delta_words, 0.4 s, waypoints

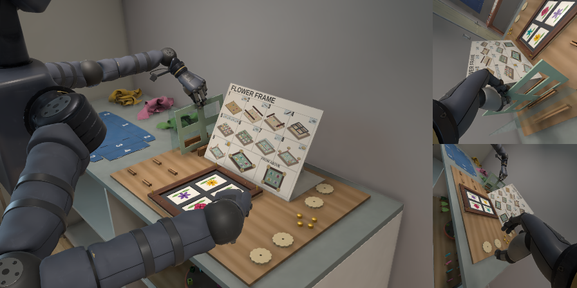R 8 541 692, 17 91 37, 0 -38 93, 48, tips 15 15 125, 23 78 126, 6 78 125, -10 40 66, -21 39 60. L -91 545 1457, 30 94 18, -64 6 76, 0, tips 15 -39 124, 23 -52 126, 6 -52 125, -10 -41 58, -21 -40 53. Base. Camera 748, -2 44 90, 100 5 0

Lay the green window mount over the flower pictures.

R right 0t500500500i500500500m500499500r500500500l500500500 L left 1 up 42 tipaway 0 open 1t502481492i497512495m499509495r500499498l500499498 B500500500
